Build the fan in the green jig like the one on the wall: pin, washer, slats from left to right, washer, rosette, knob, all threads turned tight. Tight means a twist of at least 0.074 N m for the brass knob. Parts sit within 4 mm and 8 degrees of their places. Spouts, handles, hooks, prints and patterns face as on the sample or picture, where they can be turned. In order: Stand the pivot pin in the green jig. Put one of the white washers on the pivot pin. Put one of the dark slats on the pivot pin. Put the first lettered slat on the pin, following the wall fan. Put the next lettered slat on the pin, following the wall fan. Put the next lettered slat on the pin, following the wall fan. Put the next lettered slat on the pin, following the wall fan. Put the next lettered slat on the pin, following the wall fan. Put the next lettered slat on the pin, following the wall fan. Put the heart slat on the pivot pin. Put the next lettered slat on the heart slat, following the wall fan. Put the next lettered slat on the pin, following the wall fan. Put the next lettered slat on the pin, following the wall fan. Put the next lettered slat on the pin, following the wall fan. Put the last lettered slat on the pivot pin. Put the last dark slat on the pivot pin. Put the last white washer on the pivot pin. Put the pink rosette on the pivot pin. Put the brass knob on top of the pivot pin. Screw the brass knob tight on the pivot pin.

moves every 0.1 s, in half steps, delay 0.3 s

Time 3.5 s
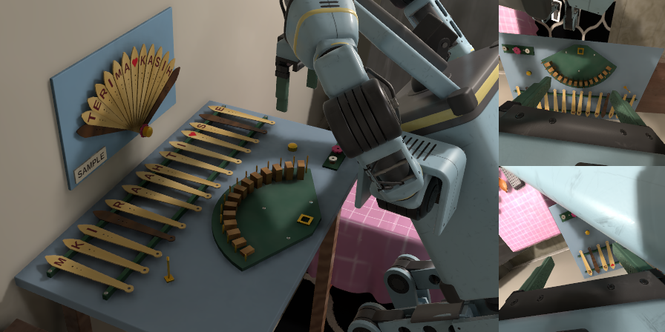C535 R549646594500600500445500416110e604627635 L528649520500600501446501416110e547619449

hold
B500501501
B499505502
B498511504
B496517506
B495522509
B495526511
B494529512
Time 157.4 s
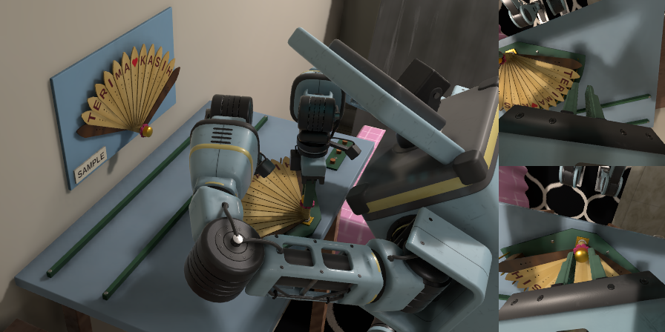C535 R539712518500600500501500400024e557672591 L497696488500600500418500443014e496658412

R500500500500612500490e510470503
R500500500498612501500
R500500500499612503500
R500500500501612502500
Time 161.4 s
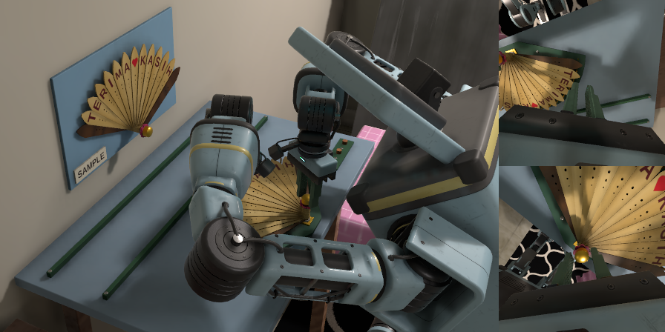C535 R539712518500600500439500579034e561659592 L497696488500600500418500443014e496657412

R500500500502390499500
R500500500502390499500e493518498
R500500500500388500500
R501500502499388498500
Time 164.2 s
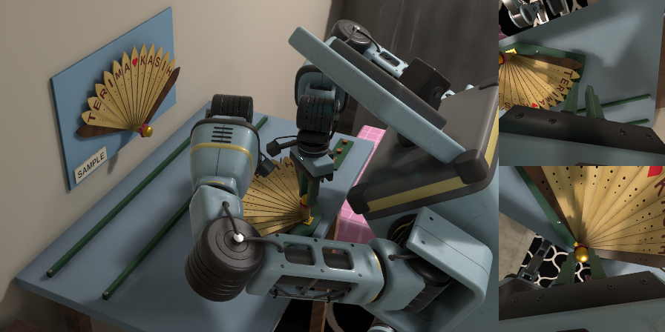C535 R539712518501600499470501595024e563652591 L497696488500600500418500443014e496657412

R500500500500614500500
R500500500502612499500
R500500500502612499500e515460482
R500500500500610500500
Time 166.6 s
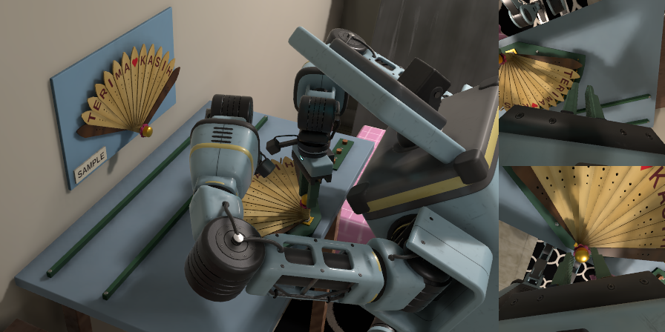C535 R539712518500600500460500592034e561657592 L497696488500600500418500443014e496657412

R500500500502390499500
R500500500500388500500e494522502
R500500500499388498500
R500500500500388500500
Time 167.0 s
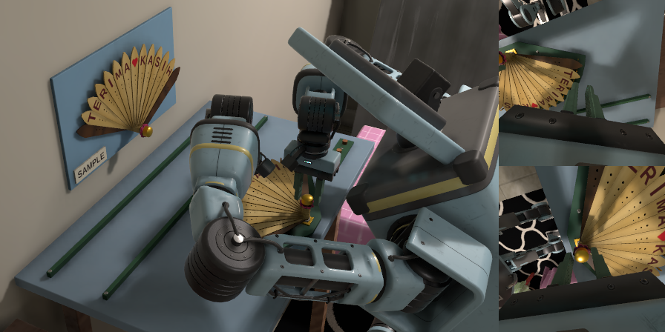C535 R539712518500600500406500534034e560661592 L497696488500600500418500443014e496657412

R500502500500390500500
R500500500502388499500e496516499
R500500500502388499500
R500500500500386500500
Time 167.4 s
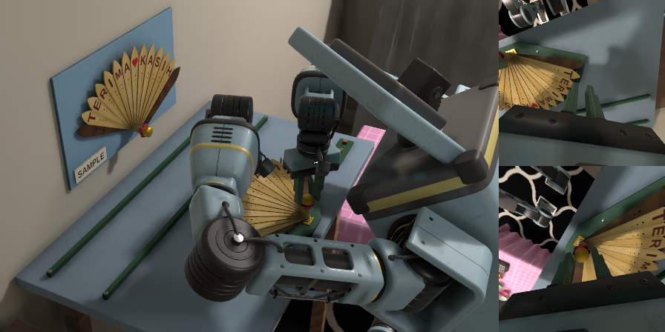C535 R539712518500600500412500453034e558666592 L497696488500600500418500443014e496657412

R500500500499388498500
R500500500500416500484e497508497
R500500500
R500500500500520500500e507468502
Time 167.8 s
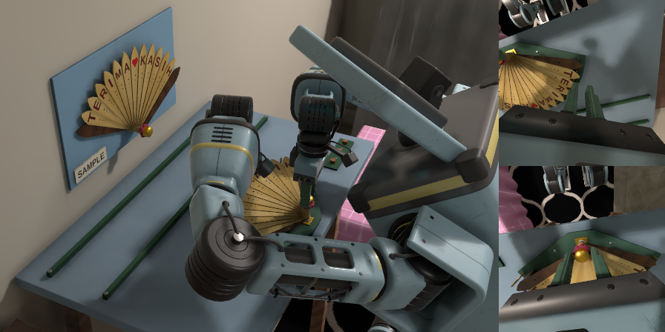C535 R539712518500600500475500403034e557671592 L497696488500600500418500443014e496657412

R500500500500572500500
R500500500500602500500e510462503
R500500500500610500500
R500500500500614500490
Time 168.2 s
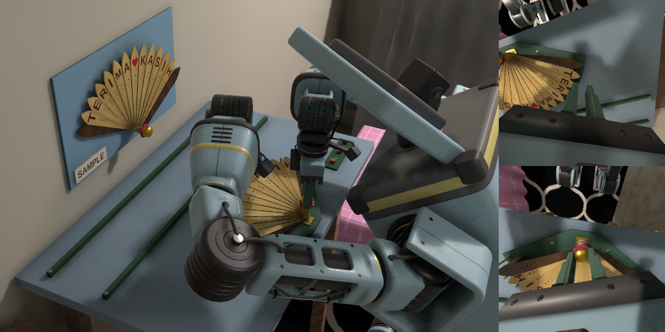C535 R539712518500600500487500401024e557670592 L497696488500600500418500443014e496657412

R500500500500614500500
R500500500498612501500e510476503
R500500500500612500500
R500500500500612500500
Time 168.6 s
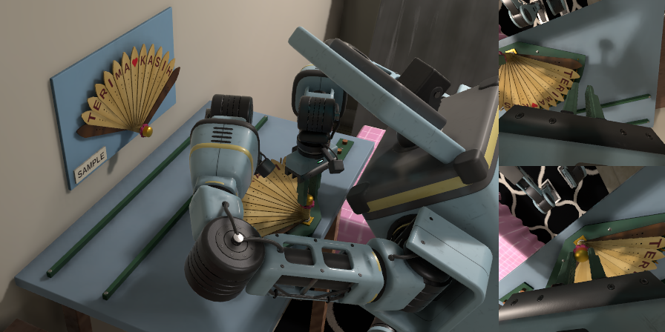C535 R539712518500600500419500442023e559663592 L497696488500600500418500443014e496657412

R500500500501608502500
R500500500501608502500
R500500500500608500500
R500500500500612500500
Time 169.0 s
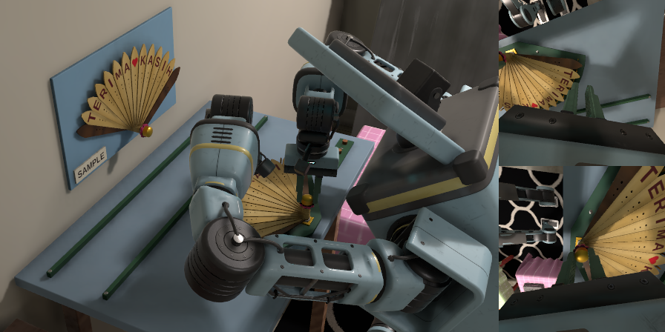C535 R539712518501600500402501521023e561658592 L497696488500600500418500443014e496657412

R500500500501612502500
R500500500501612502500
R498500501500612500500
R498500501500612500500e512466492
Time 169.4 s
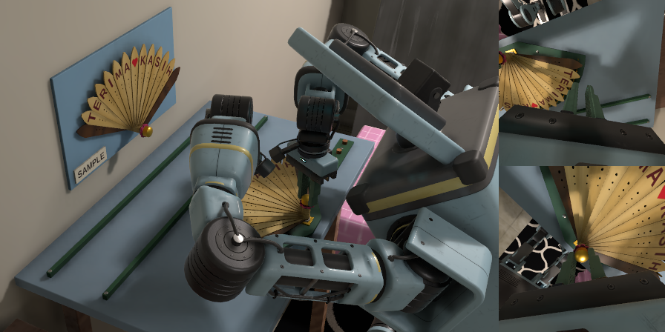C535 R539712518501600500448500585023e562654591 L497696488500600500418500443014e496657412

R498500501501616502500
R500500500501618502490
R502500499500618500490e516460486
R500500500500616500490
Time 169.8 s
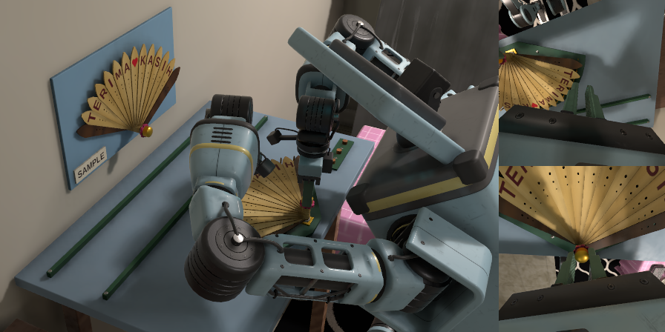C535 R539712518500600500525500597025e564648590 L497696488500600500418500443014e496657412

R500500500500618500500
R500500500500596500500
R500500500500552500500
hold
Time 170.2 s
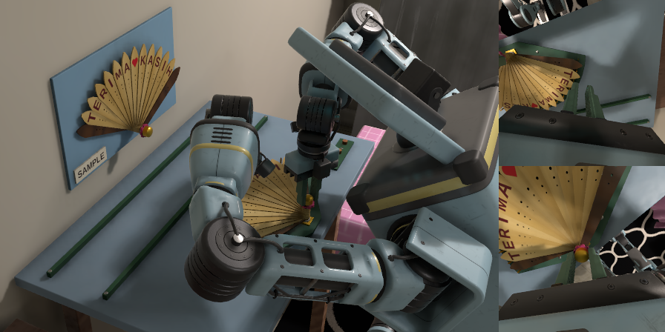C535 R539712518500600500589500546025e568640588 L497696488500600500418500443014e496657412

hold
hold
hold
R501500502500502500514
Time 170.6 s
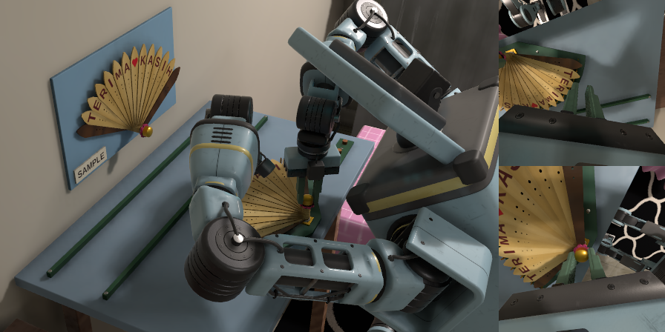C535 R539712518500600500599500515023e569636586 L497696488500600500418500443014e496657412

hold
hold
hold
hold
Re489522510
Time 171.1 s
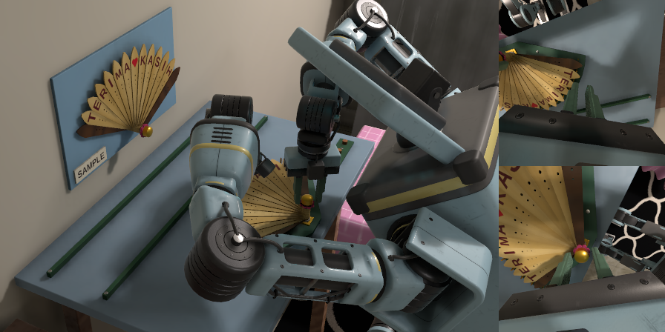C535 R539712518500600500599500514037e569636586 L497696488500600500418500443014e496657412

Re481542517
Re479550518
Re480550515
R499494498e483542512
R498484501e490528508
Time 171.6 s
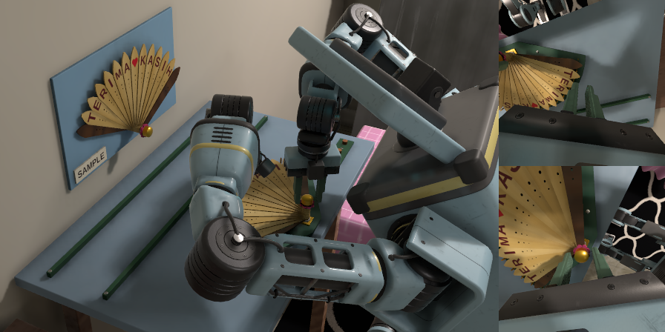C535 R539712518500600500599500514037e567640588 L497696488500600500418500443014e496657412

R499466503e502504506
R498440511500496500500
R495428529500490500500
R487442561500478500500
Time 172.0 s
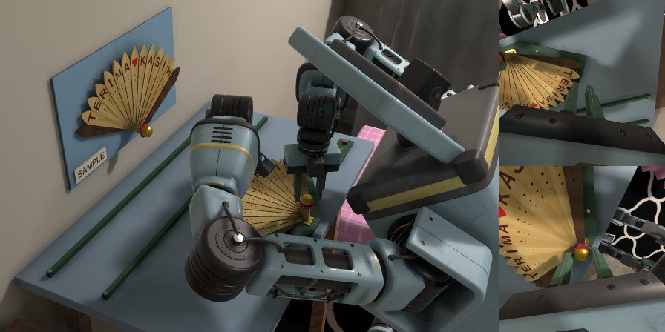C535 R539710518500600500599500514037e564649591 L497696488500600500418500443014e496657412

R482462591500470500500
R480474604500466500500
R480480602502464499500
R482482595502466499500e542514543
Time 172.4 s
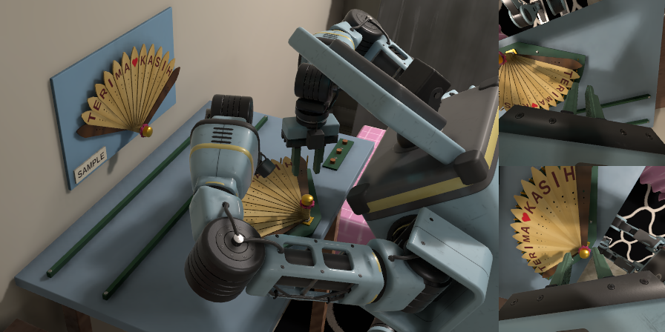C535 R537697527500600500597500525037e569646595 L497696488500600500418500443014e496657412

R485486579502472499500e539506533
R490490556500482500500e529502522
R492494532500490500500
R496496512
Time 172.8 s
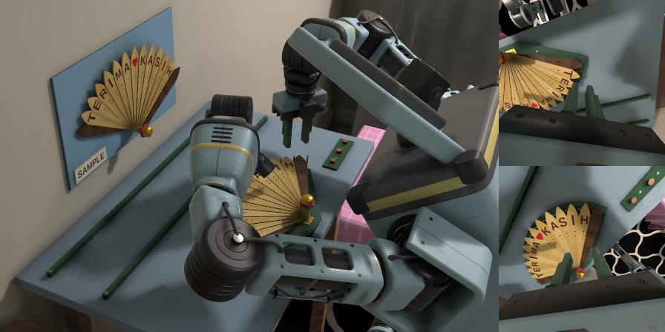C535 R533692548500600500588500548037e578651607 L497696488500600500418500443014e496657412

R499500503502498499500
hold
hold
hold
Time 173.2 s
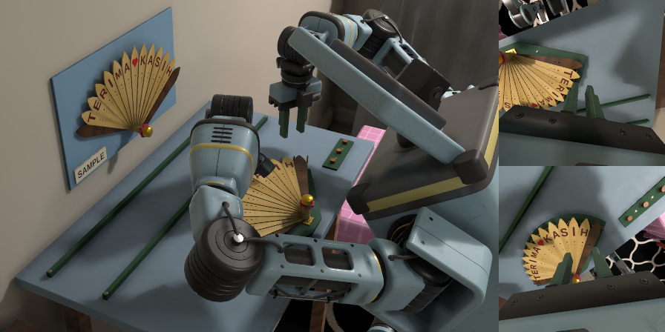C535 R531691554500600500584500554037e582652610 L497696488500600500418500443014e496657412

hold
hold
hold
hold
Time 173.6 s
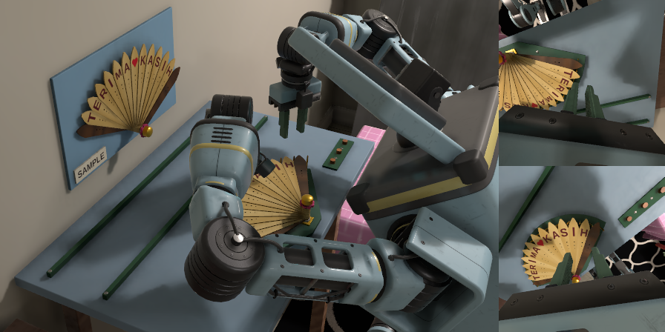C535 R531691554500600500584500555037e582652610 L497696488500600500418500443014e496657412

hold
hold
hold
hold
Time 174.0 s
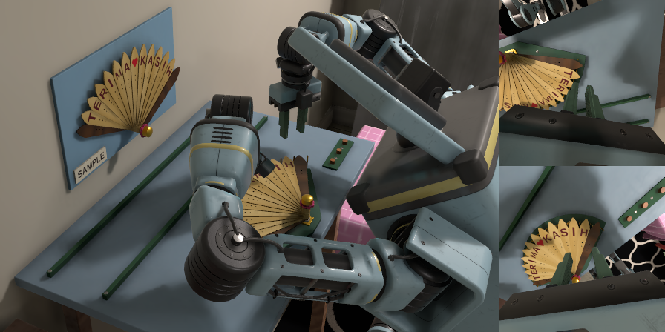C535 R531691554500600500584500555037e582652610 L497696488500600500418500443014e496657412

done
